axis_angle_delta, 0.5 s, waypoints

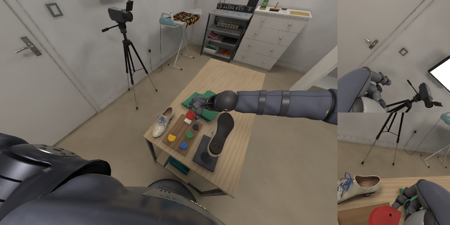R 498 19 253, -10 14 -98, 82 58 0, 31, tips 15 15 124, 15 77 126, 6 45 62, -10 43 56, -22 42 51. L 470 454 734, 98 10 -18, 13 -98 12, 72, tips 15 12 123, 15 -105 124, 6 -44 75, -10 -40 66, -21 -39 59. Camera 121 24 729, 57 20 -79, 32 -95 0

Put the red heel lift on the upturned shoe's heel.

right position: -2.2 -6.2 5.9; rotation: 0.00 0.02 1.00 20.1; gripper: 1.6; thumb: 0.1 1.5 -0.2; index: 0.1 -1.5 -0.2; middle: 0.0 0.0 0.0; ring: 0.0 0.0 0.0; little: 0.1 -0.1 0.0
left position: 0.0 0.0 0.0; rotation: -0.35 0.21 0.91 0.1; thumb: 0.0 0.0 0.0; index: 0.0 0.0 0.1; middle: 0.0 0.0 0.1; ring: -0.1 0.0 0.0; little: 0.0 0.1 0.0
